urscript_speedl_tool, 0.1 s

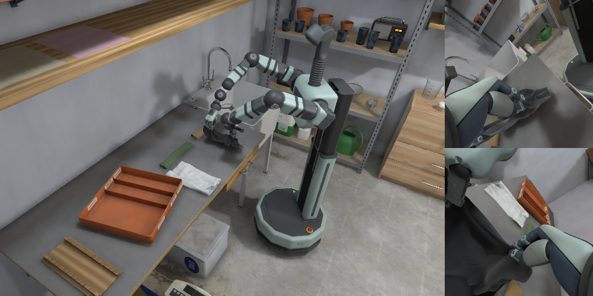R -30 1054 1510, 0 100 0, -58 0 -81, 0, tips 15 36 102, 18 45 106, 3 39 104, -10 38 102. L 99 1056 1439, 1 100 1, -34 1 -94, 0, tips 8 -37 103, 17 -38 104, 1 -45 106, -10 -37 101. Base. Camera 2039, 2 62 78, 100 -3 0

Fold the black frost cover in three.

speedl(in_tool([-0.006, -0.042, -0.112, 0.00, 0.00, 0.00]), a=5) # right
rq_move(255) # right
set_thumb([0.000, 0.000, 0.000]) # right
set_index([0.000, 0.000, 0.000]) # right
set_middle([0.000, 0.000, 0.000]) # right
set_ring([0.000, 0.000, 0.000]) # right
speedl(in_tool([0.003, -0.040, -0.115, 0.00, 0.00, 0.00]), a=5) # left
rq_move(255) # left
set_thumb([0.000, 0.000, 0.000]) # left
set_index([0.000, 0.000, 0.000]) # left
set_middle([0.000, 0.000, 0.000]) # left
set_ring([0.000, 0.000, 0.000]) # left
set_base([0.000, 0.000, 0.00])
